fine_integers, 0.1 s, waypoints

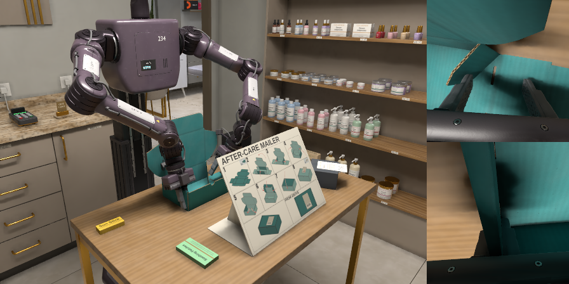R 427 -105 821, 35 0 -94, 0 100 0, 9. L 340 137 838, -32 -34 -88, -10 94 -32, 68. Base. Camera 1246 -743 1454, -68 64 -36, 69 73 0
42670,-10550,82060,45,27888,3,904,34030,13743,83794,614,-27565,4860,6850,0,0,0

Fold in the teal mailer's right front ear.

42788,-10571,81756,136,27692,-2,0,37025,18227,84039,610,-27569,4854,2850,43,88,-4
